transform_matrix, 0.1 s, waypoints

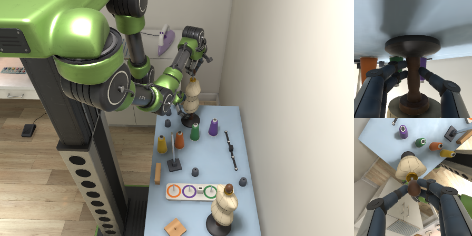R 330 379 1138, -14 0 -99, -62 -78 9, 15, tips 0 -16 144, 12 16 146, -12 14 145. L 324 381 830, 59 -67 -45, 78 62 11, 19, tips 0 19 145, 12 -19 146, -12 -15 146. Base. Camera 281 -705 1977, -2 68 -74, 100 3 0
right matrix: 0.772 -0.619 -0.142 0.330 -0.626 -0.780 -0.003 0.379 -0.109 0.091 -0.990 1.138; gripper: 0.015; thumb: 0.000 -0.016 0.144; index: 0.012 0.016 0.146; middle: -0.012 0.014 0.145
left matrix: -0.205 0.778 0.594 0.324 0.419 0.618 -0.665 0.381 -0.885 0.112 -0.453 0.830; gripper: 0.019; thumb: 0.000 0.019 0.145; index: 0.012 -0.019 0.146; middle: -0.012 -0.015 0.146
base: 0.000 0.000 0.000

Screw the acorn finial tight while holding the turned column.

right matrix: 0.772 -0.620 -0.141 0.330 -0.626 -0.780 -0.001 0.379 -0.109 0.089 -0.990 1.120; gripper: 0.001; thumb: 0.000 0.001 0.136; index: 0.012 -0.003 0.137; middle: -0.012 0.002 0.141
left matrix: -0.202 0.779 0.594 0.324 0.420 0.617 -0.666 0.381 -0.885 0.116 -0.452 0.831; gripper: 0.004; thumb: 0.000 -0.006 0.133; index: 0.012 0.003 0.136; middle: -0.012 0.002 0.138
